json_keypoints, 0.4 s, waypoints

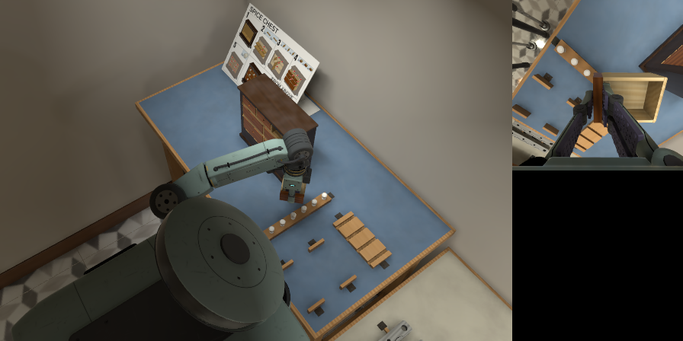R 516 245 157, 1 0 -100, 73 68 1, 12. Base. Camera -3 -302 1339, 33 47 -82, 82 -58 0
{"arm": {"points": [515.0, 244.7, 276.5, 504.1, 234.2, 156.4, 527.7, 256.1, 156.7]}, "base": [0.0, 0.0, 0.000]}

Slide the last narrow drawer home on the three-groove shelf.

{"arm": {"points": [455.0, 312.9, 309.5, 445.6, 309.0, 189.5, 464.4, 315.8, 189.5]}, "base": [0.0, -0.1, 0.000]}
